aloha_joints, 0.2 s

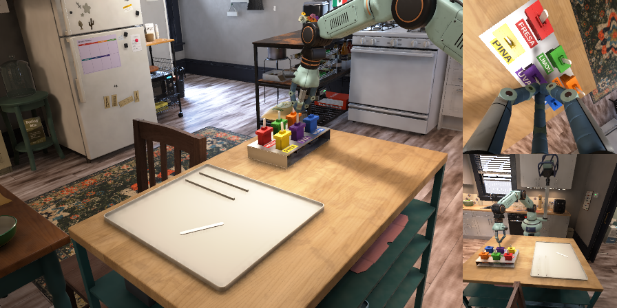R joints 15 48 58 6 54 43, 688 -171 164, 26 -1 -97, 47 -87 13, 0, tips 0 -8 147, 5 3 146, -6 3 147. Torso joints 306. Base. Camera -31 920 574, 63 -66 -40, -74 -67 -6
[0.265, 0.838, 1.009, 0.107, 0.944, 0.744, 0.00, 0.000, -0.008, 0.147, 0.005, 0.003, 0.146, -0.006, 0.003, 0.147, 0.306, 0.000, 0.000, 0.000]

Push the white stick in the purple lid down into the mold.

[0.264, 0.853, 1.024, 0.105, 0.915, 0.759, 0.00, 0.000, -0.001, 0.143, -0.004, -0.003, 0.140, 0.003, -0.002, 0.141, 0.306, 0.000, 0.000, 0.000]
